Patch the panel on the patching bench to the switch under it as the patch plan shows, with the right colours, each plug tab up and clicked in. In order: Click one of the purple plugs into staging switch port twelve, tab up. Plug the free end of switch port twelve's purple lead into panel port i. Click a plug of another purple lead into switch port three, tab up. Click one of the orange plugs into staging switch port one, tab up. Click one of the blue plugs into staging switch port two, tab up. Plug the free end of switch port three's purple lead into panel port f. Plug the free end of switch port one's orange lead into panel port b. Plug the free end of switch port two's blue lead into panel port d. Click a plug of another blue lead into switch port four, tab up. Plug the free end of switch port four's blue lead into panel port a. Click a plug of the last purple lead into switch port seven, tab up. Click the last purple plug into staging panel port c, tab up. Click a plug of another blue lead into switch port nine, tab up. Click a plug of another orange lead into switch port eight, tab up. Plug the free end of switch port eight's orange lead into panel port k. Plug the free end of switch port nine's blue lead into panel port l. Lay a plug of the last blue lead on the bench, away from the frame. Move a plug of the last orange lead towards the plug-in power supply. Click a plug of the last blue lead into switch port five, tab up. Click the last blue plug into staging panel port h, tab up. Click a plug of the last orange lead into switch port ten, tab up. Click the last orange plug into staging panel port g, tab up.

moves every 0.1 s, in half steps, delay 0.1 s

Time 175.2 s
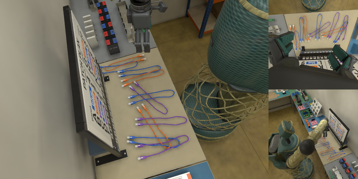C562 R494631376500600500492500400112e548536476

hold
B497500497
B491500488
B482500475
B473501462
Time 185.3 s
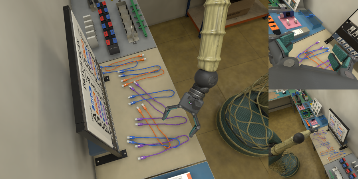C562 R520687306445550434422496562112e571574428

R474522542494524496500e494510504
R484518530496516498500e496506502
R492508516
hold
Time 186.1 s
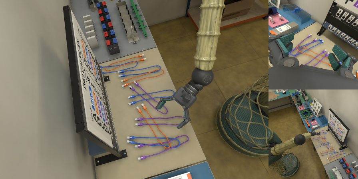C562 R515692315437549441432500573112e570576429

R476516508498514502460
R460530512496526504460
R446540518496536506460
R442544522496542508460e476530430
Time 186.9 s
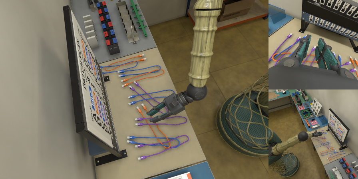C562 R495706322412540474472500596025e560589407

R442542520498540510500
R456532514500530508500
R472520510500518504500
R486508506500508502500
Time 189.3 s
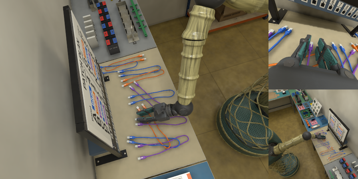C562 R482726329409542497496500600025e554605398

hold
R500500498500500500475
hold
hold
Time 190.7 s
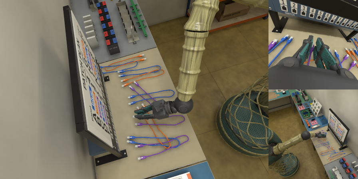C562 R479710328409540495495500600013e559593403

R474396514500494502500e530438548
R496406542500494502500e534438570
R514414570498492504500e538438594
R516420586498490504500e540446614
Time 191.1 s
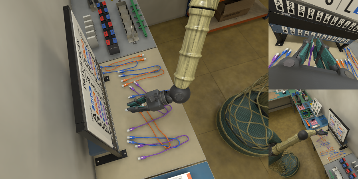C562 R476689334408539491490500599013e566579417

R500426590500486502500e542460624
R472432590500480502500e540478632
R452438590500476502500
R442456588500478502500
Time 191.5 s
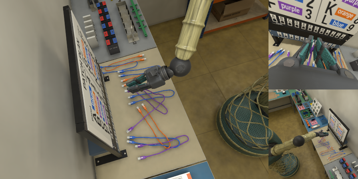C562 R474673353409537479478500597013e575574445

R440482584498484502500
R444526578498494502500e494556576
R448564572500502502500e478570550
R450586566500506504500e468580536
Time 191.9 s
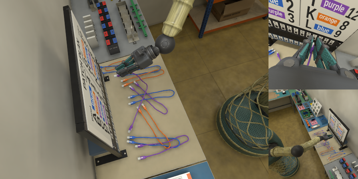C562 R462674371411536471469500595013e575584462

R452590562500508504500e468582528
R456584556e472574520
R460572546498504502500e476566514
R464556530e478552504
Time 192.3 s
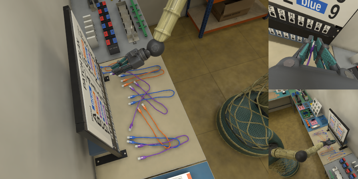C562 R452690383410535475473500596013e570597466

R468544518e480542496
R476528508e486528494
R488516504e492516496
R496506502e496508498
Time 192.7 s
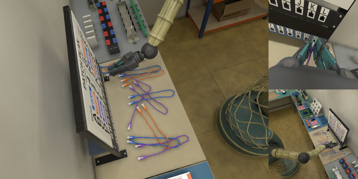C562 R445701388409534475474500597013e566607466

Re498502498
hold
hold
hold
hold
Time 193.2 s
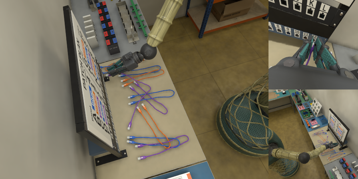C562 R444702388409534475474500597013e566607466

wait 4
R502496498
hold
hold
hold
R494500496502500498500
R488500494504500494500
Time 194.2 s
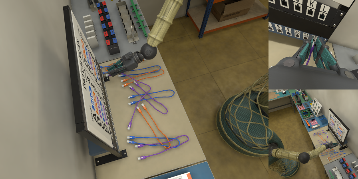C562 R444701388409534475474500597013e566607466

R488498496
R494498500
R494498498
R490500494
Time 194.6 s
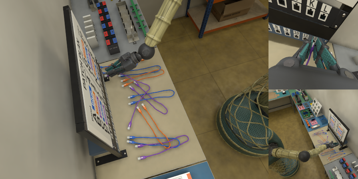C562 R442701388410537476474499597013e565605462

R488500494
R488498496
R490496496
R492498496
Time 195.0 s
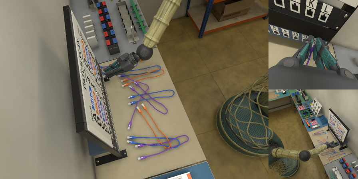C562 R439702387410537476474499597013e564606461

R494498496
hold
hold
R486500496496500500500
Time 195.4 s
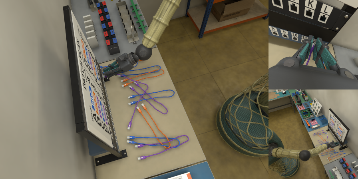C562 R439701387410537476474499597013e563606460

R476500494494500500500
R480502492502500502500
R482504490510500506500
R482502490506500506500
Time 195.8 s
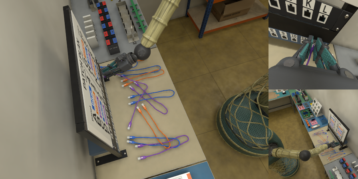C562 R437702386411538476474499597013e562606457

R484500492498500502500
R484500494492500502500
R484502496492500502500
R484502494
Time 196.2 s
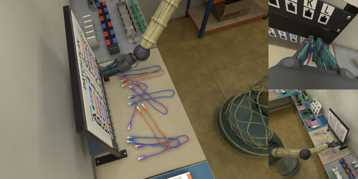C562 R436702386410538477475500597013e562607458

R482502490500500504500
R482502490
hold
R482502492500498504500
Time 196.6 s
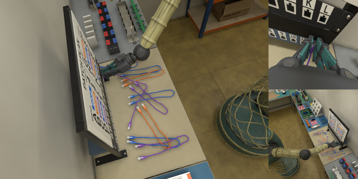C562 R436702386411538477475500597013e562606457

hold
hold
R494500494
R502498496
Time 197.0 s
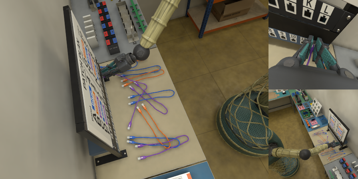C562 R436702386411539477474499597013e562606458

R504498496
R504498498
hold
hold
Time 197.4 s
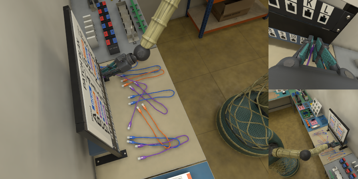C562 R436702386410537476474499597013e562607459

R504498498498500502512
hold
R504496498500500500500
hold
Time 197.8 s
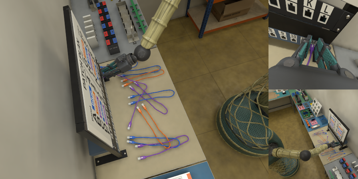C562 R437702386410536476474500597025e563607460

hold
hold
R508494502
R516486504
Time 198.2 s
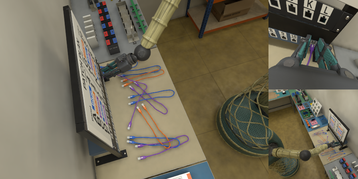C562 R437701386410537476474500597025e563607460

R528476508
R536474504500498500500
R536480492500492500500
R532490476500486500500e512496520
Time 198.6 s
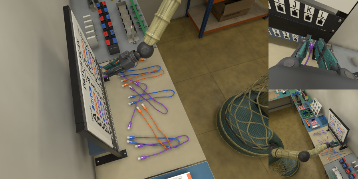C562 R443697387410536475473500596025e567603465

R538504448500476500500e504518522
R546514420500466500500e498538526
R548524404498460502500e490556522
R546532394498458502500
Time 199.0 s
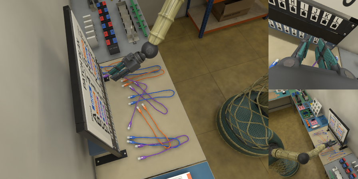C562 R450698377415537461458499591025e567607468

R544538388500456500500
R540536388498458500500
R534528404498464500500e482584502
R530524420498468502500e484580498
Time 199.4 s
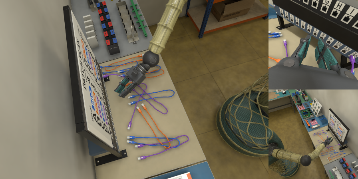C562 R460706351432536436431500572025e562625469

R526520428498472502500e490588506
R524520436498474500500e492600508
R518516446498478500500e496596508
R516516452500480500500
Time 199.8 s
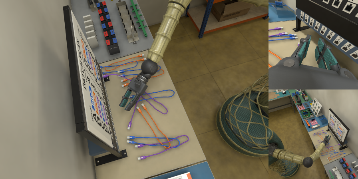C562 R464711337446535424418500558025e560642469

R516516452500482500500
R516514456498482500500
R514512460498484502500e500582490
R510510470498488502500e502556492
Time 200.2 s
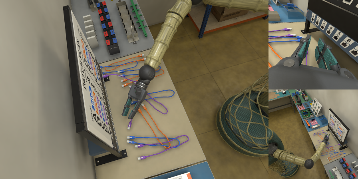C562 R467714327457536417411500546025e560660468

R508502478498492500500e500532492
R506502490
hold
hold
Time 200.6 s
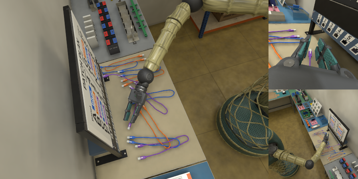C562 R469715323461535415409500542025e559664466

R500498498
hold
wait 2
R500508500500496500500
R498516500500492500500
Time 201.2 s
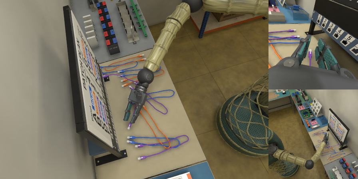C562 R468715323461535415409500542025e560666466

R494532502502486500500
R490538502502484500500
R494540502500486500500
R496532502500492500500
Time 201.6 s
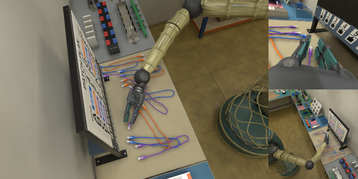C562 R467722324470536412405500532025e561678464

R498522502
R502510498
R502504498
R502500496
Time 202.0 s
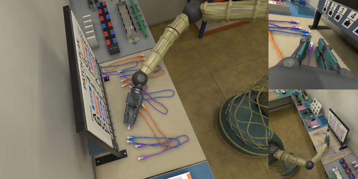C562 R467726324472536411405500530025e561680463

R502500498
hold
hold
hold
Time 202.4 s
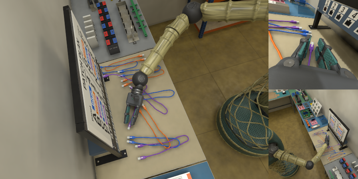C562 R467727324472536411405500530025e561680463

R500500498500498500475
hold
R500500498500500500500
hold
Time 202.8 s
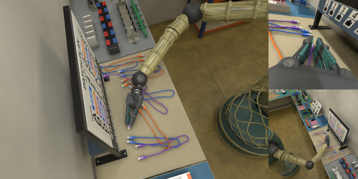C562 R466727324472536411404500529013e561681463

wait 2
R502492500
R502482500e500496504
R500468500
R500460500
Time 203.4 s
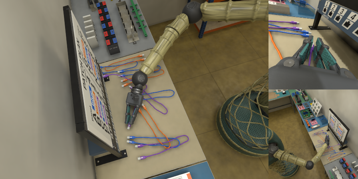C562 R467724324472536411404500530013e561679463

R500458510500506500500
R500464522500512500500
R498468526500514500500e506464528
R498472522500514500500e506462526
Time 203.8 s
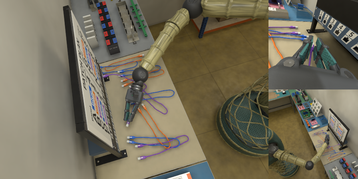C562 R466717326468536412406500534013e561673467

R498474520500514500500e502454520
R500474520500514500500
R498472522500514500500
R498474524500514500500
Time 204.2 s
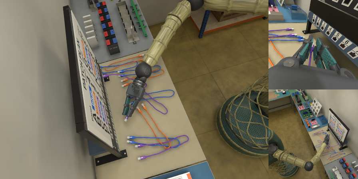C562 R466711331459535416410500544013e562663471

R498478520500514500500
R500480518500514500500
R498480516502514500500
R496482518502514500500
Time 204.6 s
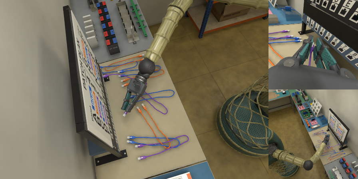C562 R465706336449534421416500554013e561641471

R496482518502512500500
R496482518500512500500e502438486
R498482516500514500500e504444488
R498482514500514500500e504446486
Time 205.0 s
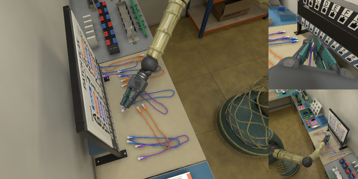C562 R465703340443534425420500560013e561629469

R496474520500518500500e506434482
R494460534500528502500e512416480
R490450546502536502500e518410482
R488440556502544500500e520406474
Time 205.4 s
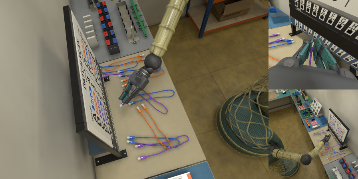C562 R463696347430533436432500574013e564612466

R484434564500550500500e524394462
R480432566500552500500e524396454
R474436562502548500500e520412450
R466458542502536500500e510442452
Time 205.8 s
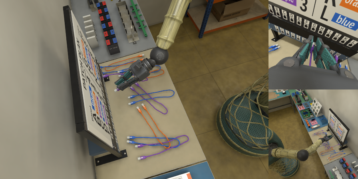C562 R460682361413533463461500592013e569592459

R458482516500520502500e494476454
R462498496500508502500e486500464
R472502490
R488502492
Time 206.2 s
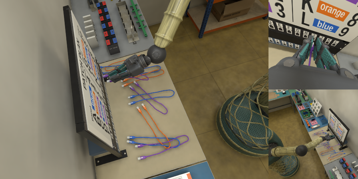C562 R452679364409533475474500597013e568590452

R496500496500500500500
hold
R500500498
hold
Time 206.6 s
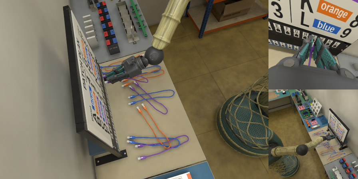C562 R450679364409533476474500597013e567590451

hold
hold
hold
hold
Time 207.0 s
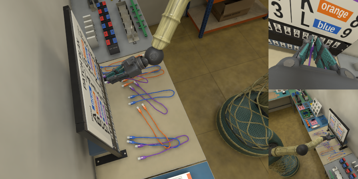C562 R450679364409533475474500597013e567590451

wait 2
R496498498
R492500498
R492500498
R492500498
